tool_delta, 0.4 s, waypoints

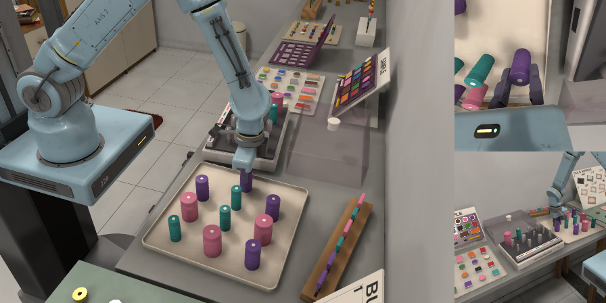R 51 577 684, 0 100 0, 27 0 96, 29. Camera 633, 0 61 79, 100 0 0

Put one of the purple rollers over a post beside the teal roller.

R500502470500500500471
